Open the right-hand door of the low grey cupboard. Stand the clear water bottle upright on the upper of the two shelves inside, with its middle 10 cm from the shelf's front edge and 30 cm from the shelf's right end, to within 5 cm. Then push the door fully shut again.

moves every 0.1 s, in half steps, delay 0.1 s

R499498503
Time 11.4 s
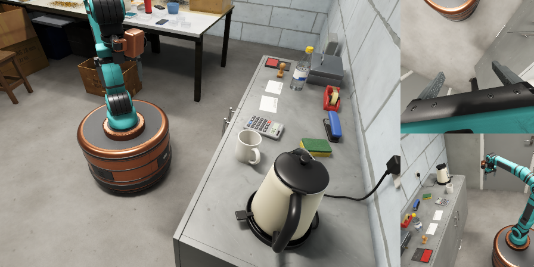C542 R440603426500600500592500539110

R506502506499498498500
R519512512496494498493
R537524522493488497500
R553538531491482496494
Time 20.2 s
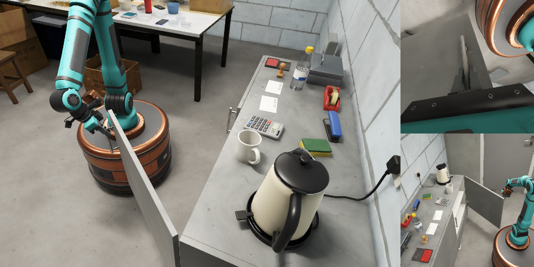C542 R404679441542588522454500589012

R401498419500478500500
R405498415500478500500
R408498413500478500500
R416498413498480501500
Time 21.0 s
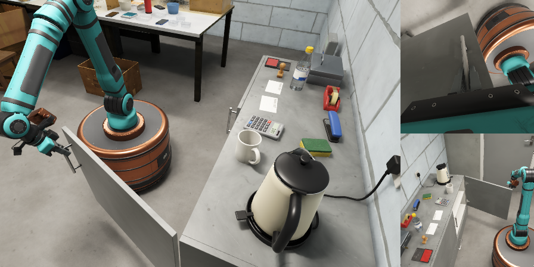C542 R372679411535588532432500574012

R474498469500494500500
hold
R494498494
hold
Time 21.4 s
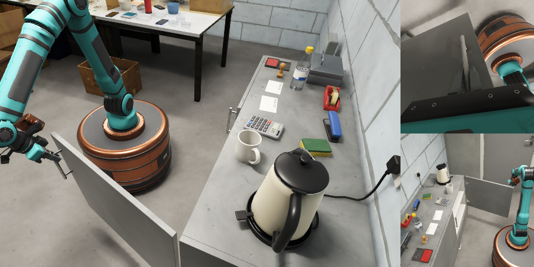C542 R367679404533588534429500570012

hold
R501498502
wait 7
R501498502500500500532
hold
hold
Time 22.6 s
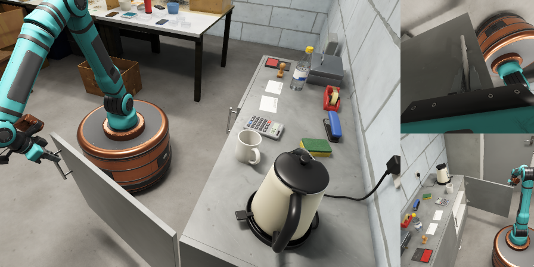C542 R367679404533588534429500570020

hold
R501492502
R497478499
R493458497498502501500
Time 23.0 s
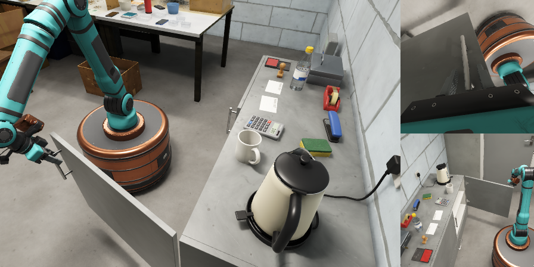C542 R367679404533588534429500570044

R491430493498504501500
R490406492500506500500
R489386490500508500500
R492376491500508500500
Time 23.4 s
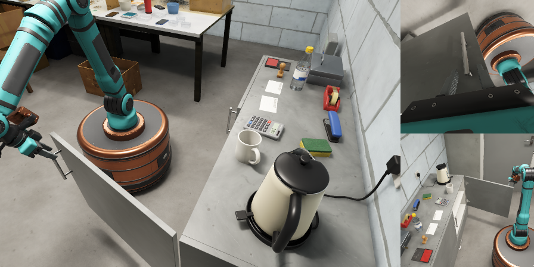C542 R365666402534588533431500572044

R506372499500512500500
R526376508502518499504
R555394526502526496500
R581420542502530496507
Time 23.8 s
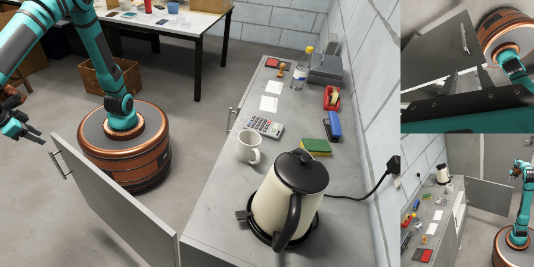C542 R367643402537588530437500578044

R604448557503532493500
R612468563503532493510
R615480564503532493500
R615484564501530495504
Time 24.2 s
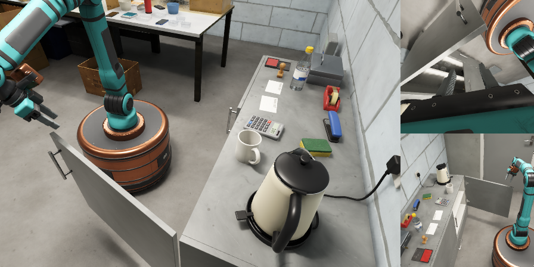C542 R382635410543587524452500588054

R616484566501530495500
R616484566500528493503
R616484566502528492500
R614484567502526492503
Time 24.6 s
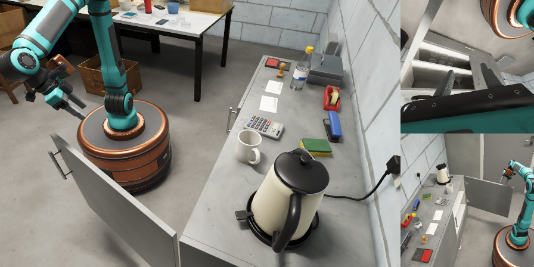C542 R406631423550585515471500596061

R613484565500524493500
R613484565500522493503
R615486564500522493500
R613484565500522493503
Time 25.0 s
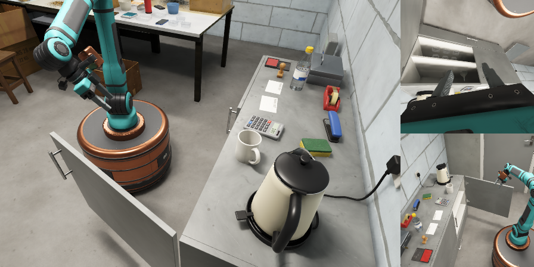C542 R427629434555583508486500599067

R613484565500522493500
R613484565500522493504
R615484564500522493500
R613484565499520491503
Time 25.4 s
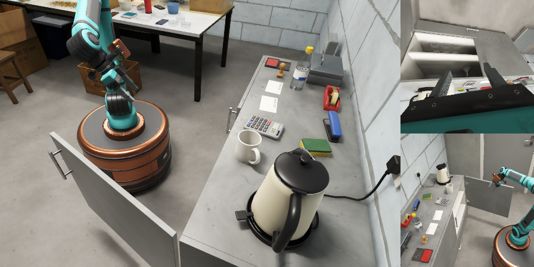C542 R445627444558582501498500600074

R611484564498520492500
R608484564498520492503
R606484560499522494500
R603484560500522493503
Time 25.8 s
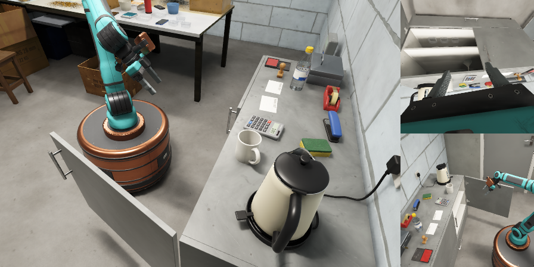C542 R466624455560580493512500599080

R604486557499522491500
R602486558498522492503
R606486560497520490500
R610484563498516489503
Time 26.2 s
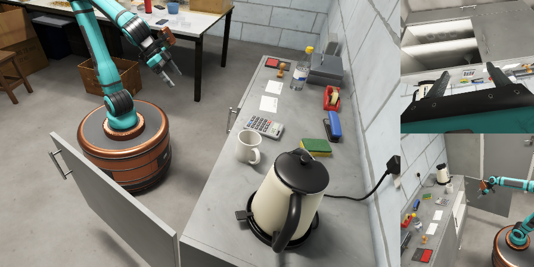C542 R485622466561577483526500597086

R615482564496512486500
R616482566495506484504
R617482568493502481500
R617482568494498478503
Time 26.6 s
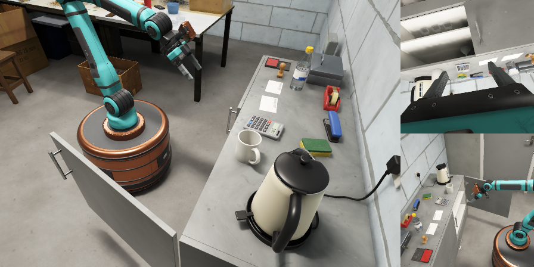C542 R505619477564573476535500594093

R618482569493492476500
R619480571492488475504
R619480571491484473500
R620480573492482470503
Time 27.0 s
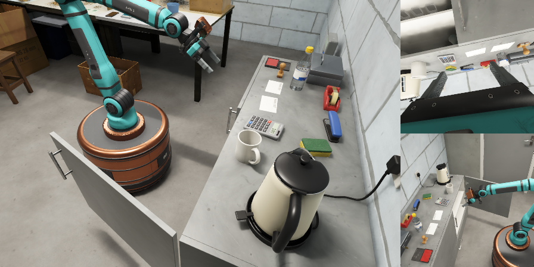C542 R526616488574562475532500595100

R619480571492482467500
R619480571492482467503
R619482571493484469500
R622484567494484471500
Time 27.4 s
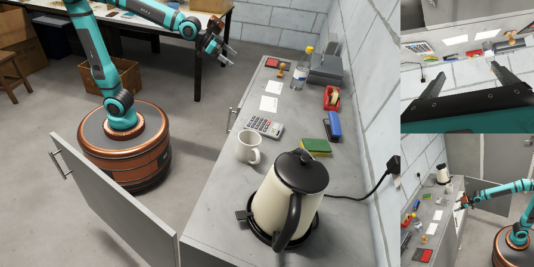C542 R548612500586546480522500598106

R623492562496486470500
R626496555497488472503
R625504546496492474500
R627508538497492476500
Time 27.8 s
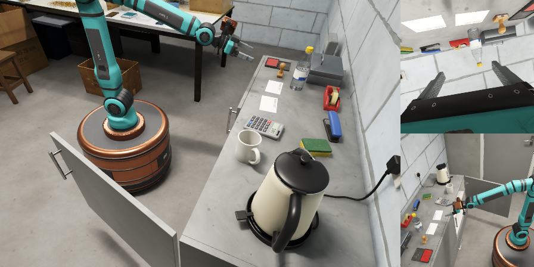C542 R571610511595530487514500599109

R626516525497494479500
R626522516498496480500
R618526507497498483500
R607528499498498485500
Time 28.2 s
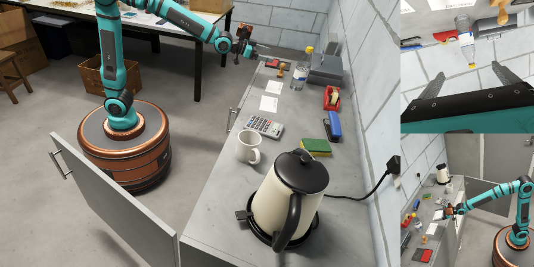C542 R594613516598517490510500599109

R586524495498498489500
R562516495499500491500
R536506497
hold
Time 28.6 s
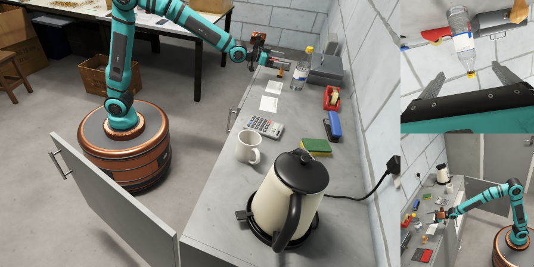C542 R612618515599510491509500600109

hold
R498498501
hold
R498498501
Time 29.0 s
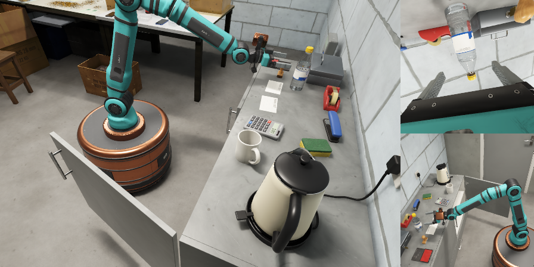C542 R614619515599509490510500600109

hold
hold
R497496502
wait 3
R509504499
R525514499
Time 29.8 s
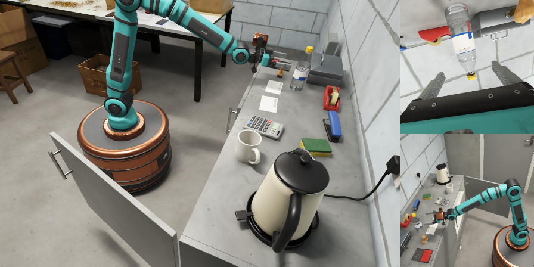C542 R614619515599509490510500600109

R546530496
R562538495500500500495
R570538493
R573534494499500498490
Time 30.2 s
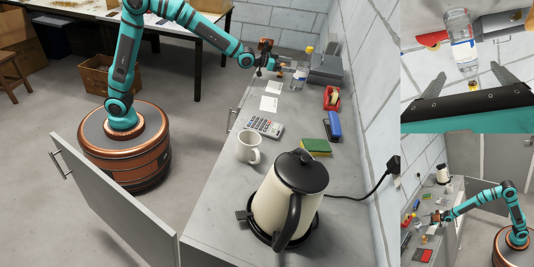C542 R623625514599509490510500600104

R570526496
R565520496500500500492
R554512496
R542504496
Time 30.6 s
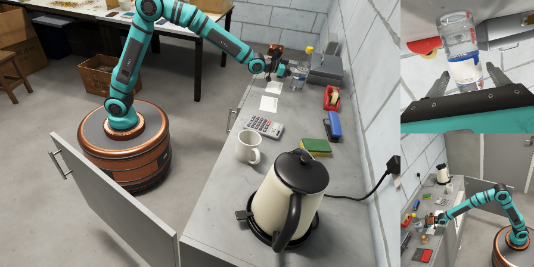C542 R636630513599509490510500600086

R524498497
hold
hold
R497496502499500498469
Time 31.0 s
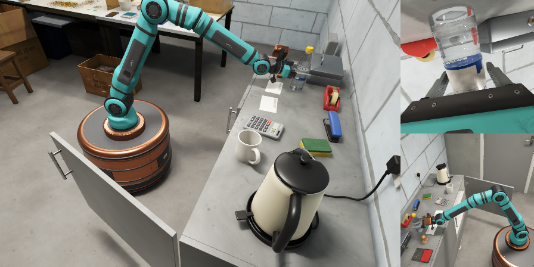C542 R641631512599509490510500600086

hold
hold
hold
hold
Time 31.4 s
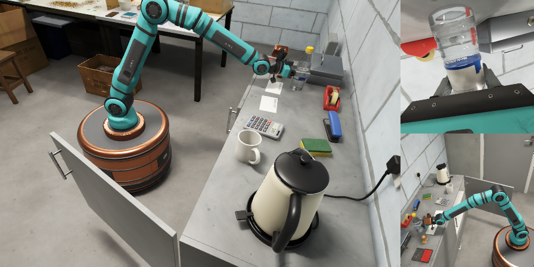C542 R641631512599509490510500600060

hold
R492482502500500500495
R485462502
R469434500
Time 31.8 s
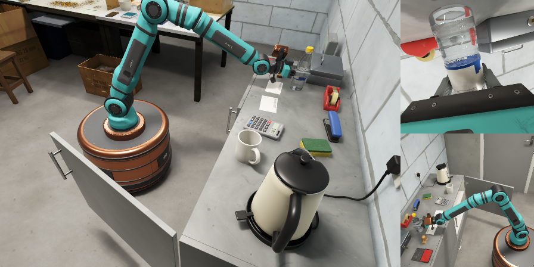C542 R640630512599509490510500600059

R455416494
R438412481502502499500
R424422466500504500500
R411442448500508500500
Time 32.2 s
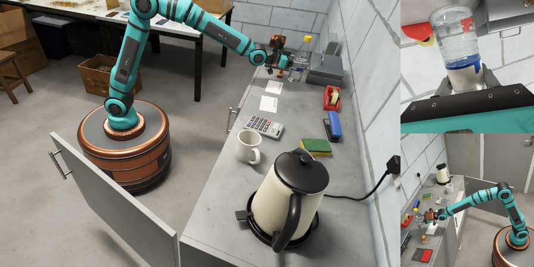C542 R632617510599509490510500599059

R402464437500510500500
R396482427500512500500
R396490423500512500500
R395494421500514500500
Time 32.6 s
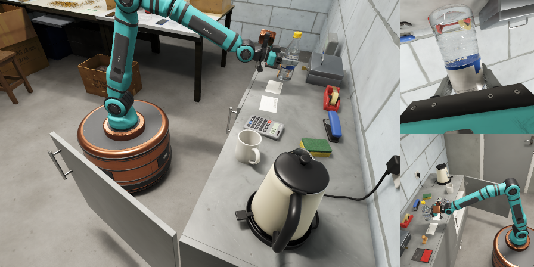C542 R614611499598509484516500599059

R395496421500514500500
R394496419500514500500
R394496419500514500500
R394496419500516500500
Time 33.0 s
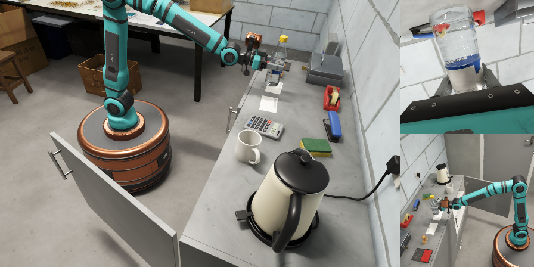C542 R595611484597509476524500597059

R394496419500516500500
R395496418500516500500
R395496418500516500500
R394496419500518500500
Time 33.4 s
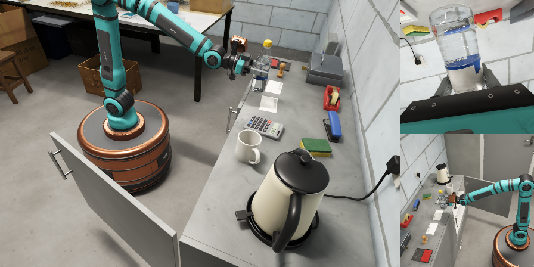C542 R574611468594509466534500594059

R394496419500520500500
R393496417500520500500
R393496417500520500500
R393498417500520500500
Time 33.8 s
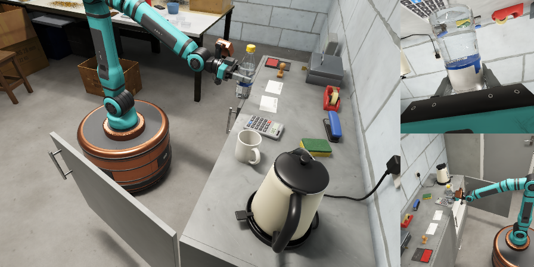C542 R557611455590509457543500590059

R394500419500520500500
R397512417500520500500
R401528417500522500500
R412550419500520500500
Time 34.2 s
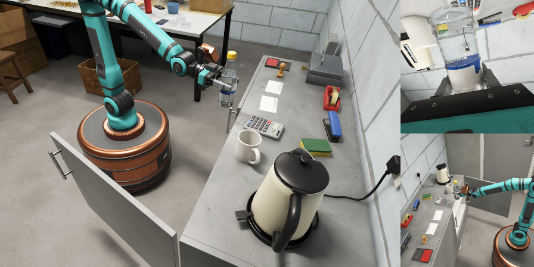C542 R538613440584509447553500585059

R426572427500518500500
R446594437500514500500
R464608447500512500500
R479618457500510500500
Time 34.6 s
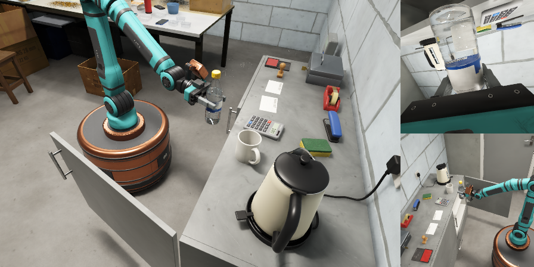C542 R525627427578509438562500579059

R487620463500508500500
R492622467500506500500
R493622469500506500500
R493622469
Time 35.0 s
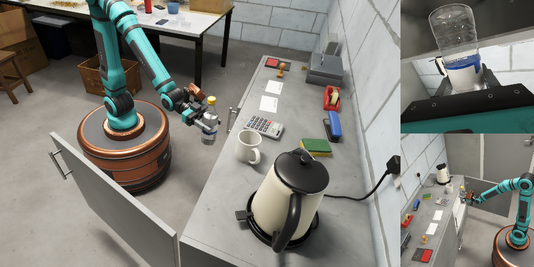C542 R523649420575509435565500576059

R493622469500504500500
R492620467500504500500
R493618469500506500500
R493610472
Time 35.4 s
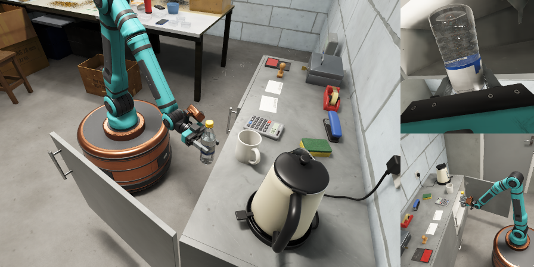C542 R522672414574509433567500574059

R493598476500504500500
R493574481
R496552486
R498524492500502500500
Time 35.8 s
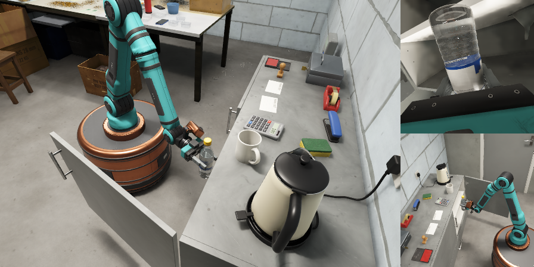C542 R521690410572509431569500573059

R499508498
hold
hold
hold
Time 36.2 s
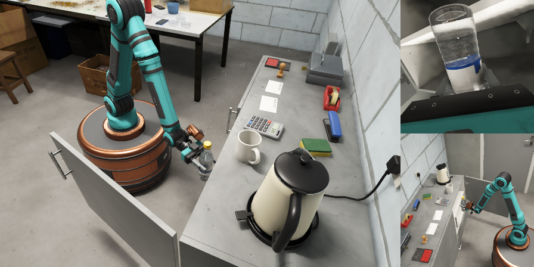C542 R521692409572509431569500572058

hold
hold
hold
R500496500
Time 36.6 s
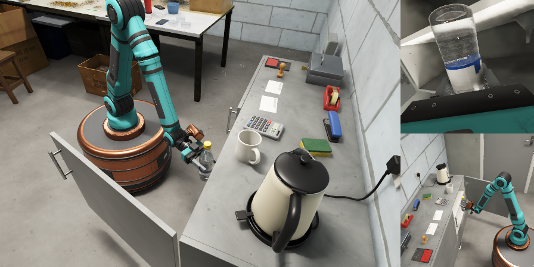C542 R521692409572509431569500572058

hold
hold
hold
R510494489
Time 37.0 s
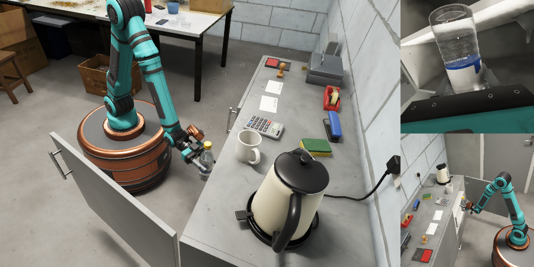C542 R521692409572509431569500572058

R523494477
R543496458
R554496447
R565496438
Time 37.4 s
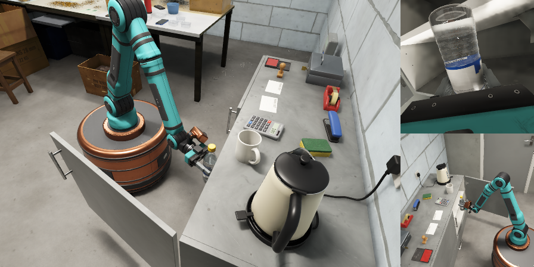C542 R528692403572509431569500572058

R568496434
R566500435
R565502438
R561504443
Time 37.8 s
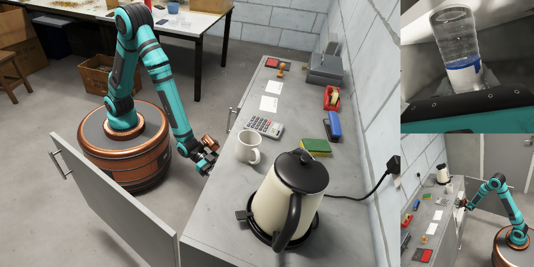C542 R539693392572509431569500572058

R555502448
R545500455
R538498461
R533498466
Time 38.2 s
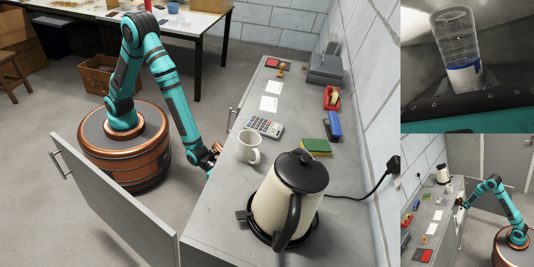C542 R549694382572509431569500572058

R533498469
R530496473
R526496477
R515494486
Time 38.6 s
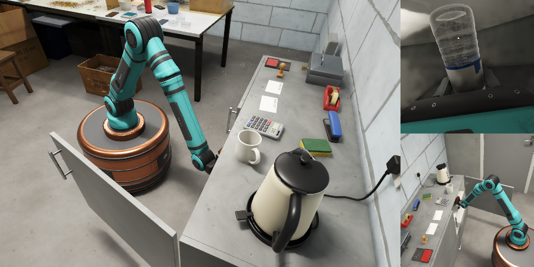C542 R555694376572509431569500572058

hold
hold
hold
hold
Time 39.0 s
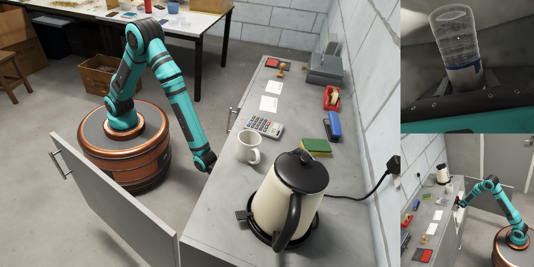C542 R557694375572509431569500572058

R498496501
R498500501
R498506501
R498508501
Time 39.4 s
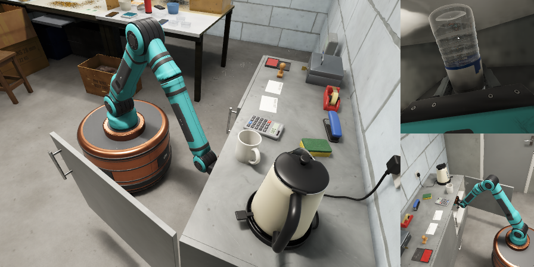C542 R557695375572509431569500572058

R498508501
R498508501
R498494501
hold
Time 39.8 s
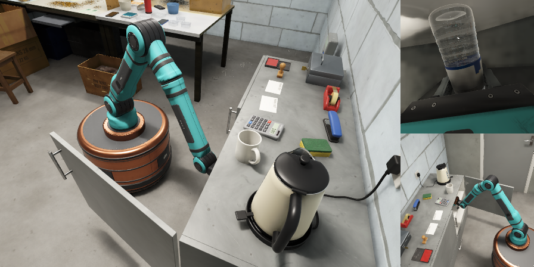C542 R557696375572508431569500572059

hold
hold
hold
hold
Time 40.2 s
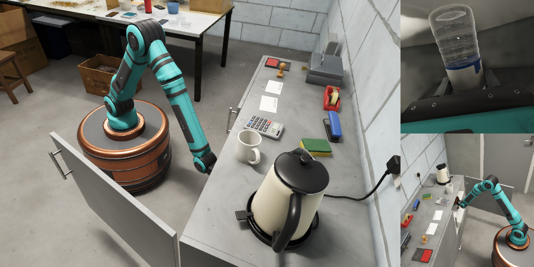C542 R557696375572509431569500572058

R497496499500500500535
hold
hold
hold
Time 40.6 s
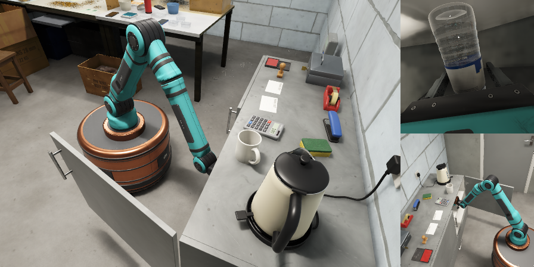C542 R557696375572509431569500572093

hold
hold
hold
R485496514
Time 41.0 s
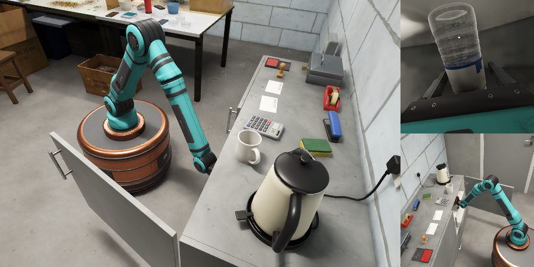C542 R557696375572509431569500572093

R471496529
R448494550
R431494564
R416492578
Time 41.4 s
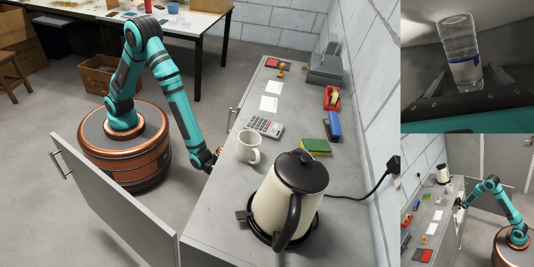C542 R551696381572509431569500572093

R407492586
R404492590
R402492589502500499497
R398486582504502502500
